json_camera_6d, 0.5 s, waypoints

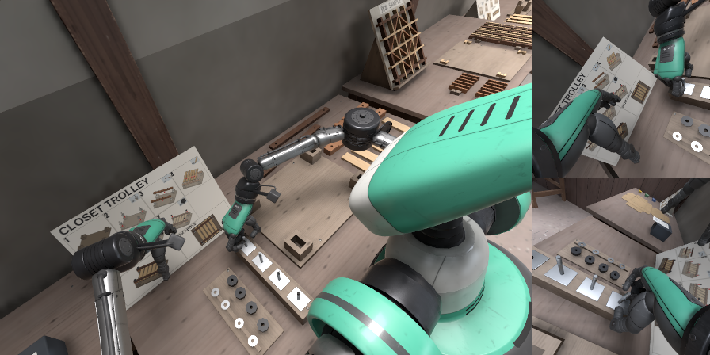R -55 192 746, 26 75 60, -72 57 -40, 20, tips 16 22 106, 17 71 106, 6 44 73, -10 40 65, -22 39 58. L -233 176 607, 9 68 73, 15 71 -68, 96, tips 15 12 123, 21 -106 124, 4 -106 125, -13 -107 122, -28 -104 102. Base. Camera 758, -10 -67 -73
{"right": {"position": [-0.055, 0.192, 0.746], "rotation": [0.642, 0.332, -0.691, -0.722, 0.566, -0.398], "gripper": 0.020, "thumb": [0.016, 0.022, 0.106], "index": [0.017, 0.071, 0.106], "middle": [0.006, 0.044, 0.073], "ring": [-0.010, 0.040, 0.065], "little": [-0.022, 0.039, 0.058]}, "left": {"position": [-0.233, 0.176, 0.607], "rotation": [0.984, -0.175, 0.035, 0.151, 0.713, -0.684], "gripper": 0.096, "thumb": [0.015, 0.012, 0.123], "index": [0.021, -0.106, 0.124], "middle": [0.004, -0.106, 0.125], "ring": [-0.013, -0.107, 0.122], "little": [-0.028, -0.104, 0.102]}, "base": [0.000, 0.000, 0.000]}

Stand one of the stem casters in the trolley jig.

{"right": {"position": [-0.054, 0.194, 0.748], "rotation": [0.641, 0.336, -0.690, -0.724, 0.563, -0.398], "gripper": 0.027, "thumb": [0.017, 0.017, 0.106], "index": [0.016, 0.076, 0.107], "middle": [0.006, 0.044, 0.075], "ring": [-0.011, 0.040, 0.067], "little": [-0.021, 0.039, 0.060]}, "left": {"position": [-0.233, 0.176, 0.606], "rotation": [0.984, -0.176, 0.038, 0.154, 0.715, -0.682], "gripper": 0.096, "thumb": [0.015, 0.012, 0.123], "index": [0.021, -0.106, 0.124], "middle": [0.004, -0.106, 0.125], "ring": [-0.013, -0.107, 0.122], "little": [-0.028, -0.104, 0.102]}, "base": [0.000, 0.000, 0.000]}
